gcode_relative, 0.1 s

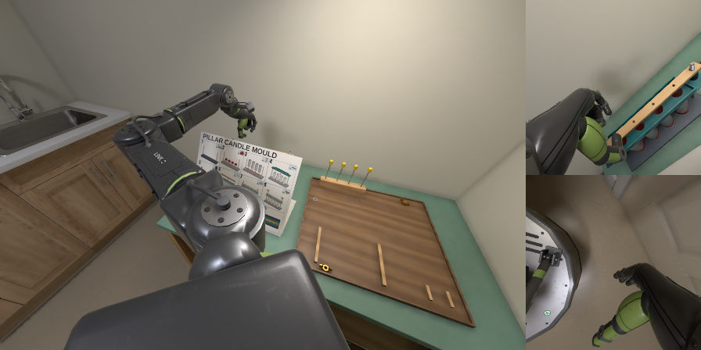R 122 -333 438, -71 23 -67, 61 -28 -74, 96, tips 15 -12 123, 21 106 124, 4 106 125, -13 107 122, -28 104 102. L 184 759 1042, 1 1 -100, -77 -64 -1, 21, tips 17 -22 106, 17 -73 108, 7 -43 74, -10 -40 66, -21 -39 59. Base. Head 73 42. Camera 43 82 1426, 22 71 -67, 96 -29 0

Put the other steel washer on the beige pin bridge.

T2 G91 G1 X9.9 Y-11.5 Z6.9 A-0.4 B0.0 C1.5 S21.7
